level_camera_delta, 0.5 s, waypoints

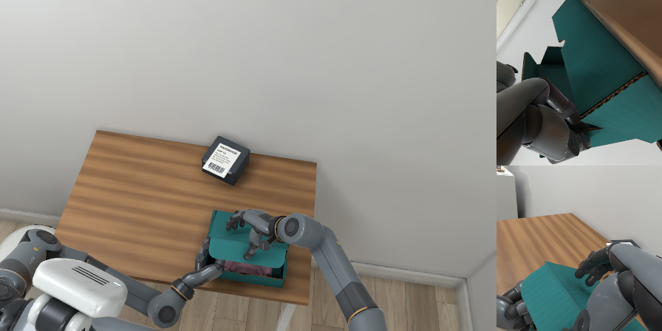R 67 1156 600, -37 92 -15, -45 -4 89, 74, tips 19 0 123, 28 91 125, 6 91 125, -17 92 121. L -7 1215 621, 4 -16 99, -99 14 6, 0, tips 17 -39 123, 24 -52 125, 6 -54 125, -13 -56 120. Base. Camera 1323, 6 81 59, 100 -8 0

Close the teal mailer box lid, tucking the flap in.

R497497496488493493495t497505501i500500500m500500500r500500500 L500499500499500499500t505472487i499516493m500508496r500502499 B500500500
